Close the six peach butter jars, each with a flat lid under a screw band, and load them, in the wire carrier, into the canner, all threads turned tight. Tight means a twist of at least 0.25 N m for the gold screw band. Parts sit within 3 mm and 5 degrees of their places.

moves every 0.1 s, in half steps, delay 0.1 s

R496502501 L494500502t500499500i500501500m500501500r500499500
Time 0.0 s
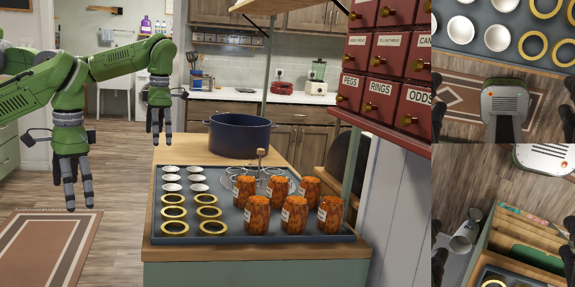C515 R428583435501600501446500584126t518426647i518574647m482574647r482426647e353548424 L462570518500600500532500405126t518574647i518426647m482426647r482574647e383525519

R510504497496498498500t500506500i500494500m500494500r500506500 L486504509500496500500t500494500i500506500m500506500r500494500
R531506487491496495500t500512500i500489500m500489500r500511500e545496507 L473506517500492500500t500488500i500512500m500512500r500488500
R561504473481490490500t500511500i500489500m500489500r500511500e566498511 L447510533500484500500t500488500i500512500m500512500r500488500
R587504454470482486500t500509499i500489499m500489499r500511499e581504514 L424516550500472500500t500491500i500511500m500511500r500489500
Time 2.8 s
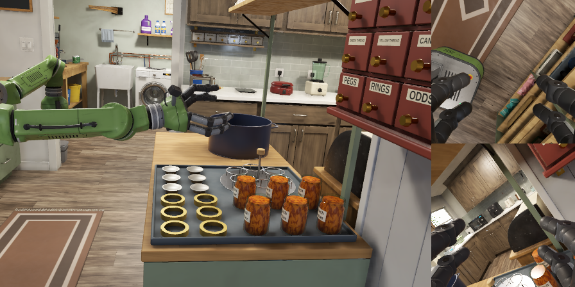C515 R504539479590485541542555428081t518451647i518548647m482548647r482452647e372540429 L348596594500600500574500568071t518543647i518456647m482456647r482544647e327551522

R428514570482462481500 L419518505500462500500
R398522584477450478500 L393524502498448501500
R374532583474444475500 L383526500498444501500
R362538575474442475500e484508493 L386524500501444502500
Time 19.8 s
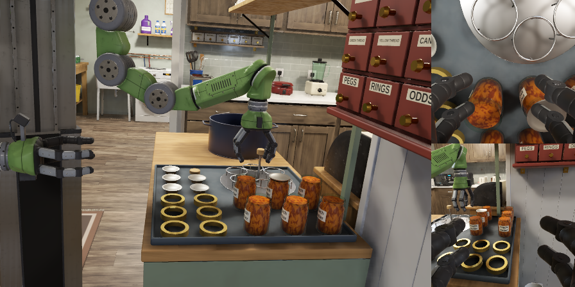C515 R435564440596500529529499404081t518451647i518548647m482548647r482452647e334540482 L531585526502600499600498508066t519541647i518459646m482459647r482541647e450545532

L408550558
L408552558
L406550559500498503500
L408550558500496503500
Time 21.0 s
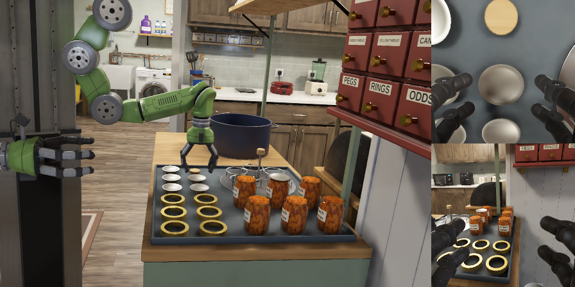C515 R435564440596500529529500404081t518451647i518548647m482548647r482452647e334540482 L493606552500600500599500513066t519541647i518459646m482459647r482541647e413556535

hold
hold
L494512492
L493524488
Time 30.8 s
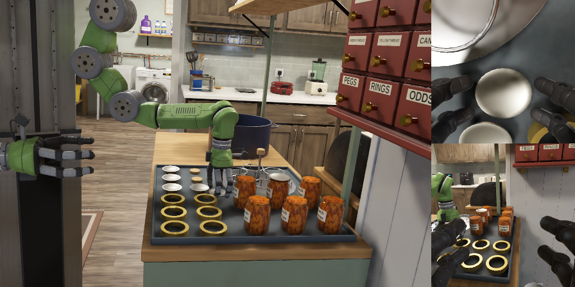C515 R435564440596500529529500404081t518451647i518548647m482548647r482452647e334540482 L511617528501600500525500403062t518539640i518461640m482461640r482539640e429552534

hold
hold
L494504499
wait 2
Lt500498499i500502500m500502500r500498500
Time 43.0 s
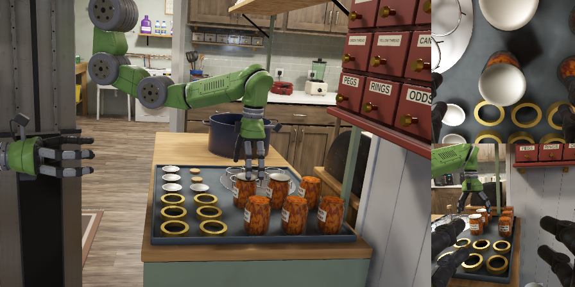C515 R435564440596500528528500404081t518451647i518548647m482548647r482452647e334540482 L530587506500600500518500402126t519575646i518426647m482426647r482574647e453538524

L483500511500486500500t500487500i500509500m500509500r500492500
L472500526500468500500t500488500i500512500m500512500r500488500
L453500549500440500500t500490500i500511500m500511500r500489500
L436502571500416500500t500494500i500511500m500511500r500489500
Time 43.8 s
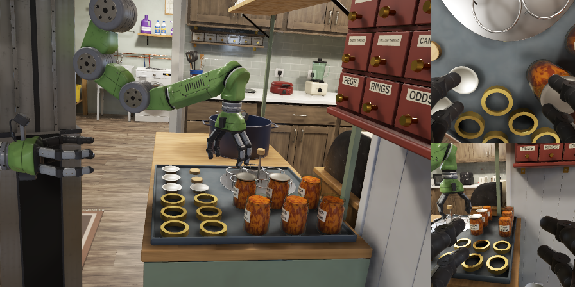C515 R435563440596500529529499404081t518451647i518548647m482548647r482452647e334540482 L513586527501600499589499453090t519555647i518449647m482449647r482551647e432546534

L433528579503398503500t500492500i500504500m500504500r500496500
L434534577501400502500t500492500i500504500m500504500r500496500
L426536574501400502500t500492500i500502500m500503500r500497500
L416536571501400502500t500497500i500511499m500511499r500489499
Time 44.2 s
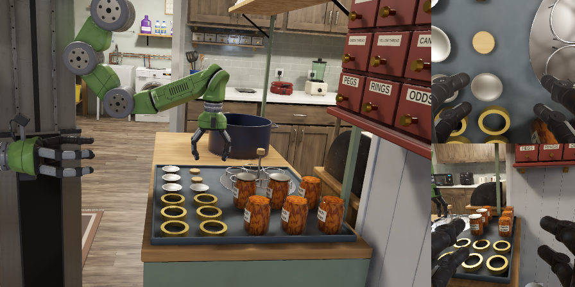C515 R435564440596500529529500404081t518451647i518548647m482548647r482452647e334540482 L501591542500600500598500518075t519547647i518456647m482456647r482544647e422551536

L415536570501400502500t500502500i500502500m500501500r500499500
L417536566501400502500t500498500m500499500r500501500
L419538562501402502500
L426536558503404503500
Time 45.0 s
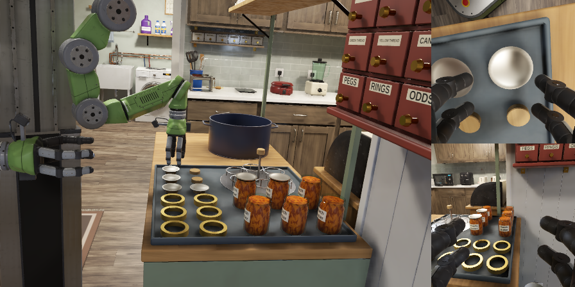C515 R435564440596500529529500404081t518451647i518548647m482548647r482452647e334540482 L469605569500600500494500600066t519542647i518459647m482459647r482542647e400559525

L487508506501486502500
hold
hold
hold
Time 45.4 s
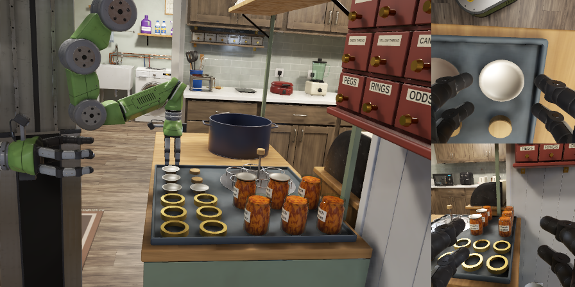C515 R435564440596500529529500404081t518451647i518548647m482548647r482452647e334540482 L467605570500600500485499599066t519542647i518459647m482458647r482542647e400559525

hold
L497504497
L497506497
hold
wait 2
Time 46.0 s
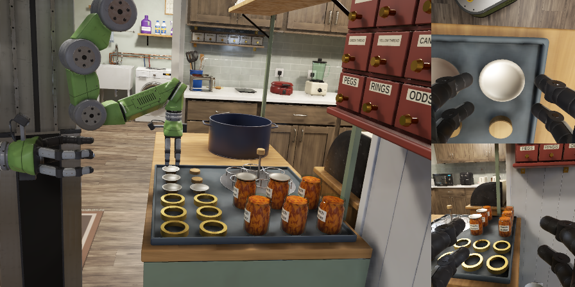C515 R435564440596500529529500404081t518451647i518548647m482548647r482452647e334540482 L467606570500600501485499599066t519542647i518459647m482458647r482542647e400559525

L493514495499500498500
L491526495
L492534496
L495536497
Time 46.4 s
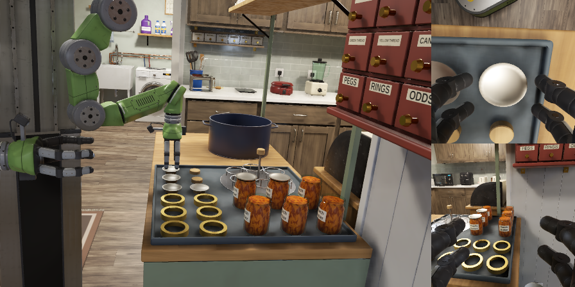C515 R435564440596500529529500404081t518451647i518548647m482548647r482452647e334540482 L467610570500600500485500599066t519542647i518459647m482458647r482542647e399560524

L496528498
L496518498
L496510498
L496508498
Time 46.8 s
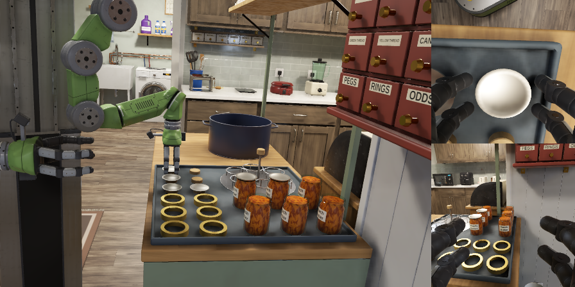C515 R435564440596500529529500404081t518451647i518548647m482548647r482452647e334540482 L467614570500600500485500599066t519542647i518459647m482458647r482542647e399560523

hold
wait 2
Lt500494500i500506500m500506500r500494500
Lt500489500i500511500m500511500r500489500
Lt500488500i500512500m500512500r500488500
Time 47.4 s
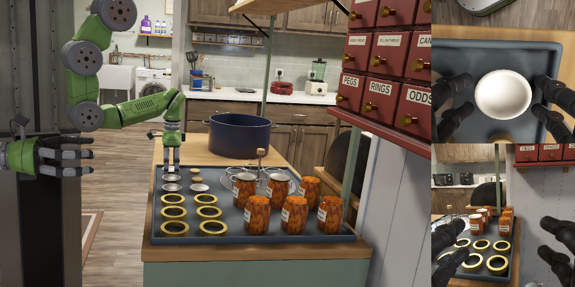C515 R435564440596500529529500404081t518451647i518548647m482548647r482452647e334540482 L467614570500600500485500599065t519541647i518460647m482459647r482541647e399560523

Lt500498499i500503499m500503499r500497499
Lt500498499i500504499m500504499r500496499
Lr500497499
L496500498
L496496498
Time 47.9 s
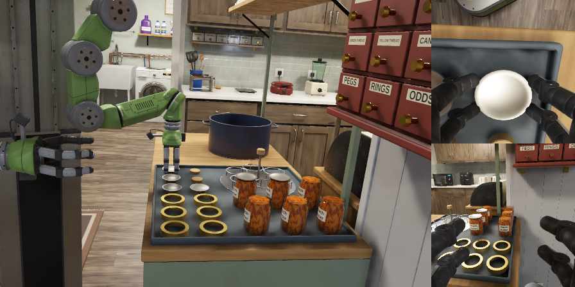C515 R435564440596500529529500404081t518451647i518548647m482548647r482452647e334540482 L467614570500600500485500599050t519533646i518467646m482466646r482534646e399560523

L496490498m500503500
L496484498
L504478489500502500500
L517472470500508500500
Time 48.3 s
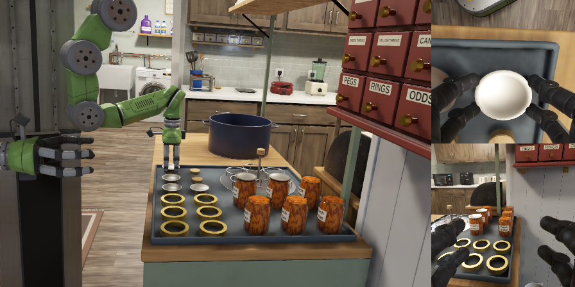C515 R435564440596500529529500404081t518451647i518548647m482548647r482452647e334540482 L466611570500600500485500599050t519533646i518467647m482466647r482534646e399560523

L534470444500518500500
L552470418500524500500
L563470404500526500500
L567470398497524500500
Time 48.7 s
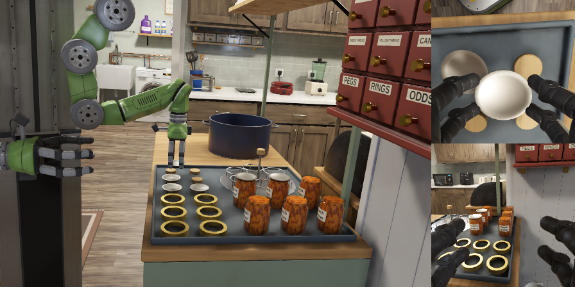C515 R435564440596500529529500404081t518451647i518548647m482548647r482452647e334540482 L476603556500600501499499600050t519533646i518467647m482466647r482534646e401559532

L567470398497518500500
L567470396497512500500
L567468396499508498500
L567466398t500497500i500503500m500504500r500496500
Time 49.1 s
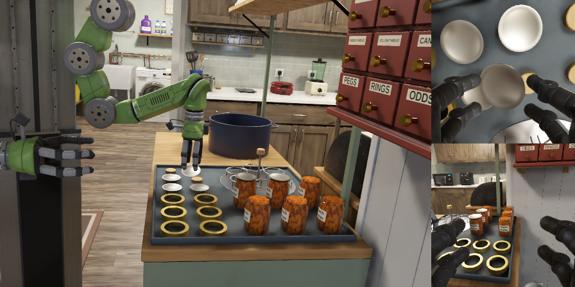C515 R435564440596500528528500404081t518451647i518548647m482548647r482452647e334540482 L491597535500600501511499599046t519532646i518470646m482469647r482532646e416558536

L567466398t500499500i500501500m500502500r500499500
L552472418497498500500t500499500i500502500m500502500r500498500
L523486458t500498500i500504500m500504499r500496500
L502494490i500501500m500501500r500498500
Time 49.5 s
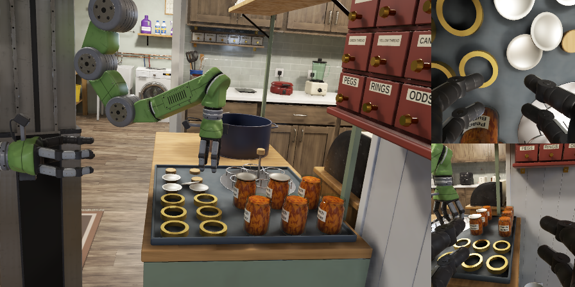C515 R435564440596500528528500404081t518451647i518548647m482548647r482452647e334540482 L504591516500600501511499599042t519530646i518472646m482471646r482530646e430555532

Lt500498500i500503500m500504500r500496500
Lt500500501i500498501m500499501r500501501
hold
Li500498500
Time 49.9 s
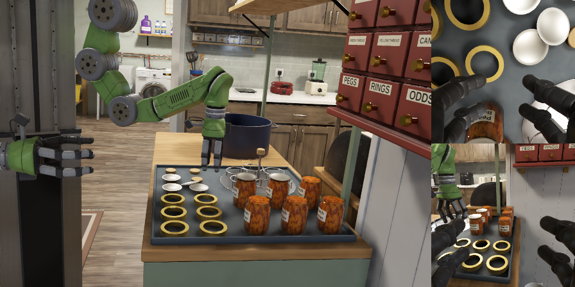C515 R435563440596500528528499404081t518451647i518548647m482548647r482452647e334540482 L504590516500600500511500599039t519528647i518473647m482473647r482527647e430555532

R496502498500500500500 L493500504t500503500i500496500m500496500r500504500
L484504516500498500500t500509500i500491500m500490500r500509500
L471510534500494500500t500513500i500487500m500487500r500513500e498504510
L454520561500488500500
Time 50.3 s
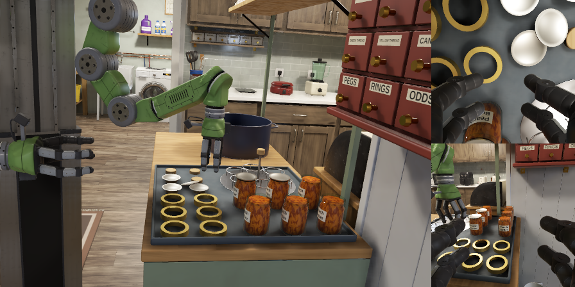C515 R435564440596500528528499404081t518451647i518548647m482548647r482452647e334539482 L502591519500600500510500600051t519534647i518467647m482467647r482533647e426556533

L442528581500482500500
L434532590500478500500
L436532589503476500500
R496502495 L443530578503474500500
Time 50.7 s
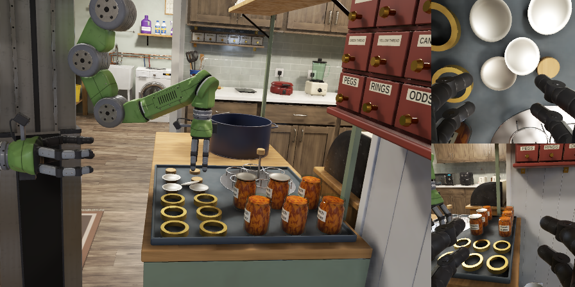C515 R435563440596500528528499404081t518451647i518548647m482548647r482452647e334539482 L492596534500600499498501600067t519542647i518459647m482459647r482541647e415558536

L453526562501476502500
L468520542501484502500
L479512522503490500500
L489506509
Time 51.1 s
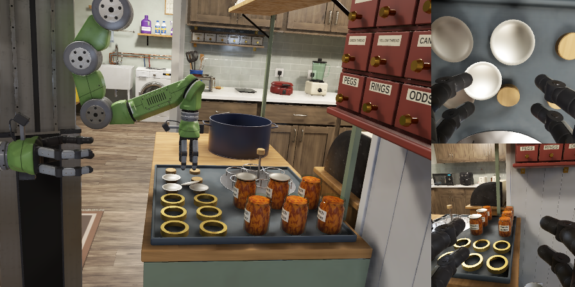C515 R435563440596500528528499404081t518451647i518548647m482548647r482452647e334539482 L482601549500600499481501598067t519542647i518459647m482459647r482541647e404560533

hold
Le538482505
Le538482505
hold
hold
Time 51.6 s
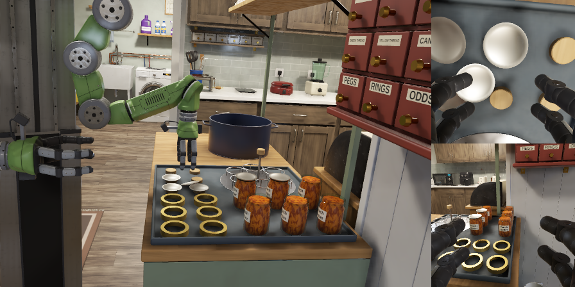C515 R435563440596500528528499404081t518451647i518548647m482548647r482452647e334539482 L482601550500600500480500598067t519542647i518459647m482459647r482541647e404560533

B501498500
B505489498
B511475496
B516465494
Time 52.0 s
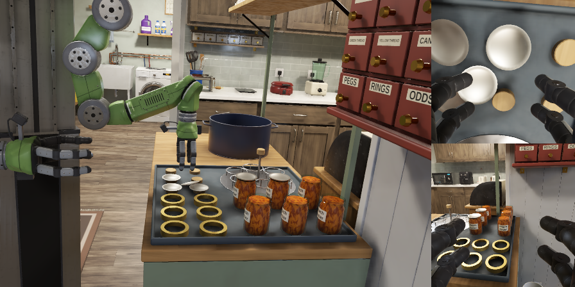C515 R433563439596501528528499404081t518451647i518548647m482548647r482452647e333539480 L481602548500600499481501598067t519542647i518459647m482459647r482541647e403560532

B517463494
B514470495
B508484498
hold
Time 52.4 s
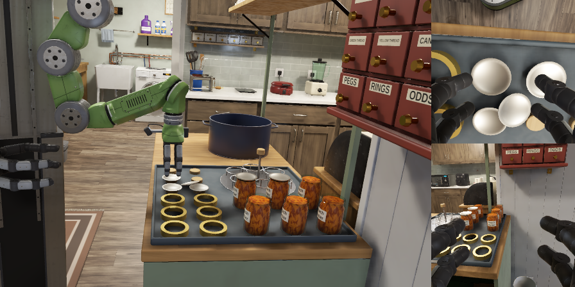C515 R421564419596499526526500404081t518451647i518548647m482548647r482452647e323539466 L471600528501600501482499598067t519542647i518459647m482459647r482541647e394560516

hold
hold
hold
hold
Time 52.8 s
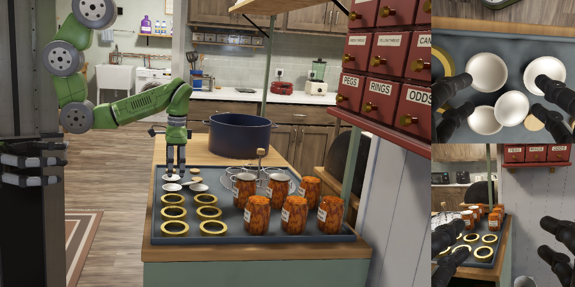C515 R425563425596501527527499404081t518451647i518548647m482548647r482452647e323539467 L474602533500600499482501598067t519542647i518459647m482459647r482541647e396560516

hold
hold
hold
hold
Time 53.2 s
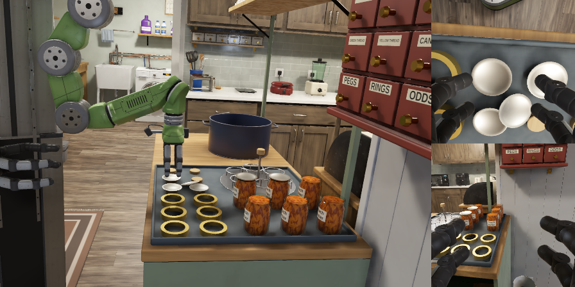C515 R423564422596500526526500404081t518451647i518548647m482548647r482452647e323539466 L472601530501600500482500598067t519542647i518459647m482459647r482541647e394560516

R498500504 L501514494
L499522480500498500500
L497522474
L497518477
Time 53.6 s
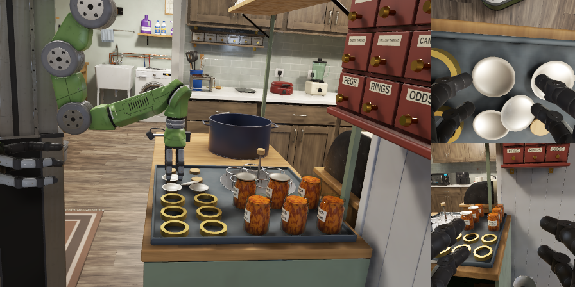C515 R423563423596500527527499404081t518451647i518548647m482548647r482452647e323539467 L473604529500600500481500598067t519542647i518459647m482459647r482541647e394561517

L499512486
hold
hold
hold
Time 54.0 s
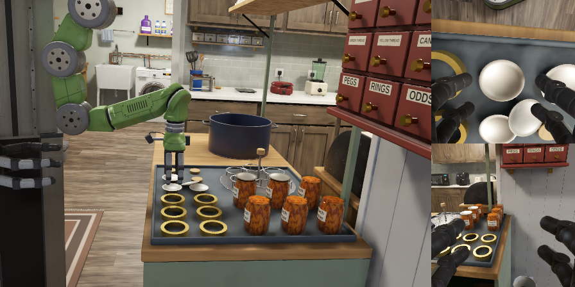C515 R423563423596500527527499404081t518451647i518548647m482548647r482452647e323539467 L473606527500600500481500598067t519542647i518459647m482459647r482541647e394561517

L495530497
L494554492500498500500
L494544492
L496522495
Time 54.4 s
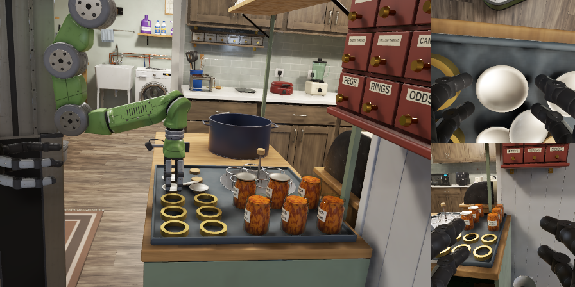C515 R423563423596500527527499404081t518451647i518548647m482548647r482452647e323539467 L473613526500600500480500598067t519542647i518459647m482459647r482541647e393562517

L496512498
L496508498
hold
hold
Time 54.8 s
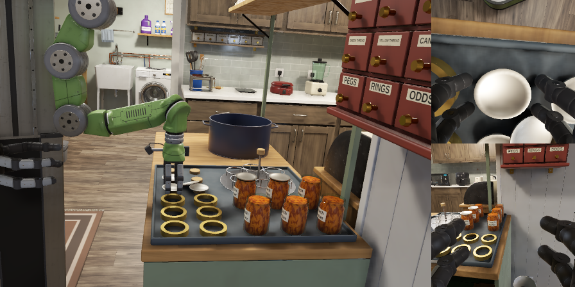C515 R423563423596500527527499404081t518451647i518548647m482548647r482452647e323539467 L473614526500600500480500598067t519542647i518459647m482459647r482541647e392562517

hold
hold
hold
L496502495
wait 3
Lt500494500i500506500m500506500r500495500
L496500495t500489500i500511500m500511500r500489500
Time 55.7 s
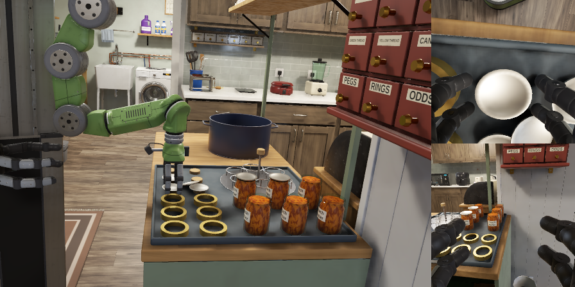C515 R423563423596500527527499404081t518451647i518548647m482548647r482452647e323539467 L473614526500600500480500598065t519541647i518459647m482460647r482541647e392562517

Lt500488500i500512500m500512500r500488500
Lt500497499i500504499m500504499r500496499
Lt500498499i500504499m500504499r500496499
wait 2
Li500503500
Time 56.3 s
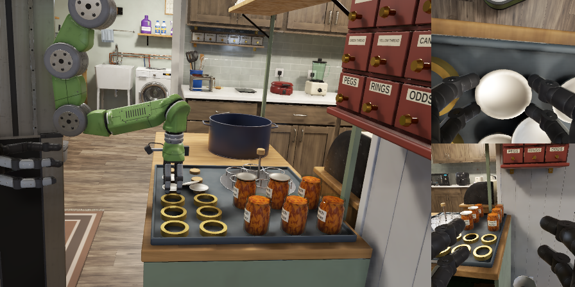C515 R423563423596500527527499404081t518451647i518548647m482548647r482452647e323539467 L473614526500600500480500598051t519534647i518467646m482467647r482534647e392562517

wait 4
L496500498
L496496498
L496490498
L497484497
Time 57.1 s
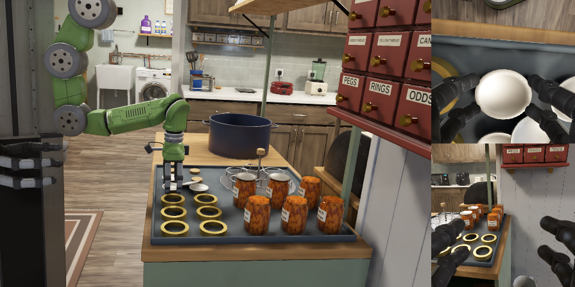C515 R423563423596500527527499404081t518451647i518548647m482548647r482452647e323539467 L473613526500600500480500598051t519534647i518467647m482467647r482534647e392562517

L497484497
hold
hold
hold
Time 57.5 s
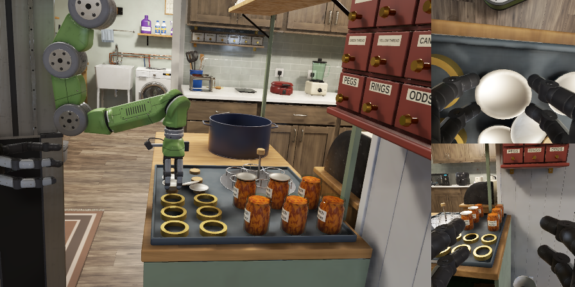C515 R423563423596500527527499404081t518451647i518548647m482548647r482452647e323539467 L473610526500600500480500598051t519534647i518467647m482467647r482534647e393562517

L505490491500502500500
L516476479500504500500
L538466461500508500500
L558460442500510500500
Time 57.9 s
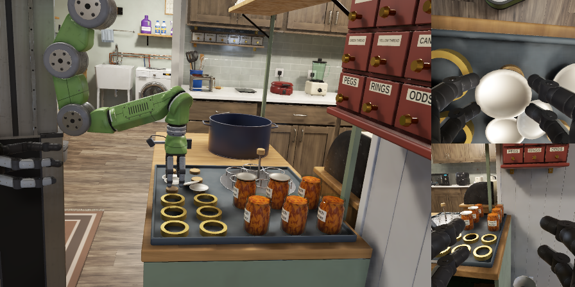C515 R423563423596500527527499404081t518451647i518548647m482548647r482452647e323539467 L478605522500600500483500599051t519534647i518467647m482467647r482534647e398562518

L572458427500510500500
L579460422
L580460424498504501500
L578458425
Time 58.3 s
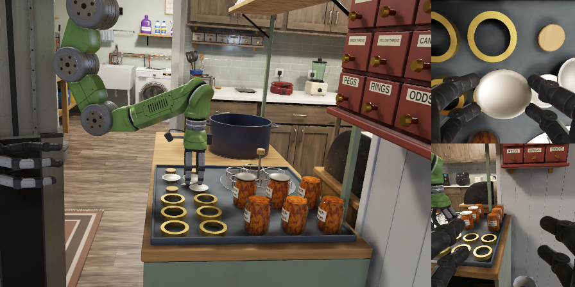C515 R423563423596500527527499404081t518451647i518548647m482548647r482452647e323539467 L495597506499600500489500599051t519534647i518467647m482467647r482534647e419559516

L575456425499500498500
L575456425499496498500
L577462426499494498500
L578468425499494498500
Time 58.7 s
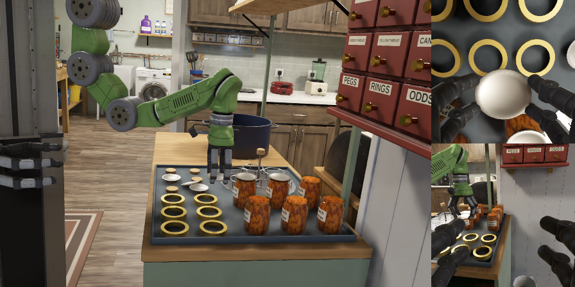C515 R423563423596500526526499404081t518451647i518548647m482548647r482452647e323539467 L511589491499600500487500599051t519534647i518467647m482467647r482534647e434553510

L578474425499494498500
L577478426499492498500
L566482435500492497500
L552484450500492497500
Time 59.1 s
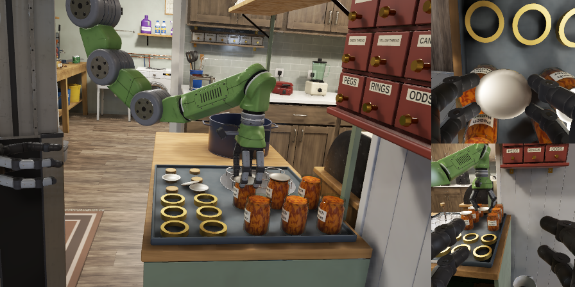C515 R423563423596501526526499404081t518451647i518548647m482548647r482452647e323539467 L531584473499600501481499598051t519534647i518467647m482467647r482534647e458543497

L533488468497494497500
L517492483497496497500
L503496495
hold
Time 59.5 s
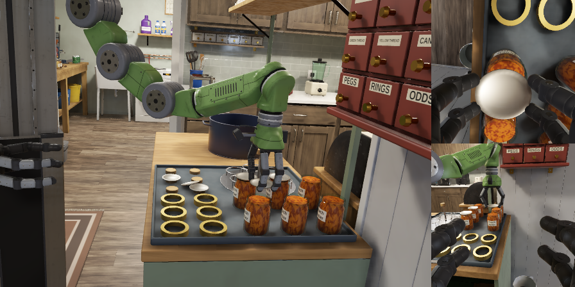C515 R423563423596500527527499404081t518451647i518548647m482548647r482452647e323539467 L537583467499600500478500598051t519534647i518467647m482467647r482534647e463538494

hold
hold
L488510507
L483524511500502497500
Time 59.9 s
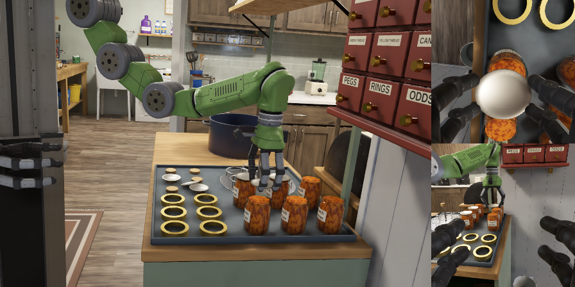C515 R423563423596500527527499404081t518451647i518548647m482548647r482452647e323539467 L537584468500600500478500598051t519534647i518467647m482467647r482534647e463539494

L485536510
L490540503
L493530501
L493516501
